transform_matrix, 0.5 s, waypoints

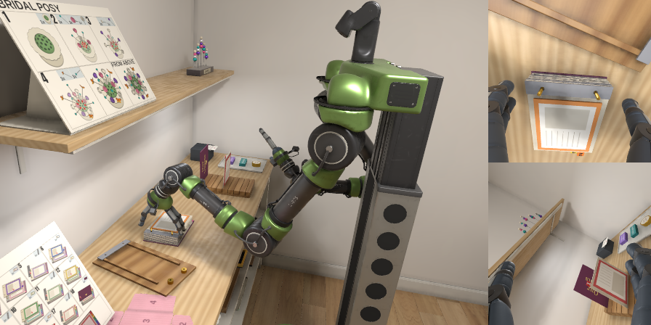R 317 -355 292, 59 -79 16, -35 -43 -83, 126, tips 0 -81 143, 12 79 143, -12 80 143. L 629 55 65, 1 -9 -100, 100 1 1, 126, tips 0 79 143, 12 -78 145, -12 -78 144. Base. Camera 155 1094 760, 17 -92 -36, -98 -20 6
right matrix: -0.730 -0.348 0.589 0.317 -0.434 -0.430 -0.792 -0.355 0.529 -0.833 0.163 0.292; gripper: 0.126; thumb: 0.000 -0.081 0.143; index: 0.012 0.079 0.143; middle: -0.012 0.080 0.143
left matrix: -0.010 1.000 0.011 0.629 0.996 0.011 -0.090 0.055 -0.090 0.010 -0.996 0.065; gripper: 0.126; thumb: 0.000 0.079 0.143; index: 0.012 -0.078 0.145; middle: -0.012 -0.078 0.144
base: 0.000 0.000 0.000

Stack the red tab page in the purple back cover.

right index: 0.012 0.080 0.144
left matrix: -0.011 1.000 0.006 0.627 0.992 0.011 -0.128 0.043 -0.128 0.004 -0.992 0.105; gripper: 0.102; thumb: 0.000 0.058 0.146; index: 0.012 -0.055 0.147; middle: -0.012 -0.057 0.147
